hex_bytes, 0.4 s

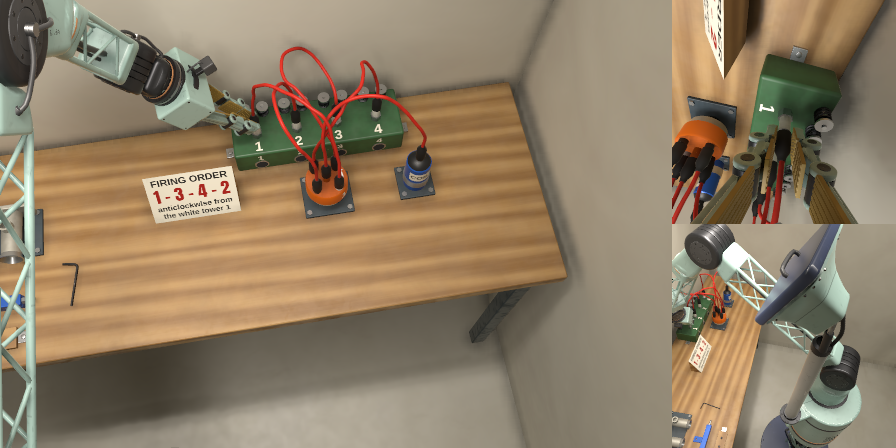R -196 1296 759, 50 85 17, -29 -2 96, 19. Base. Camera 1438, 0 93 37, 100 0 0

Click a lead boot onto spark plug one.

8347F78797F982A80CFFF800800800
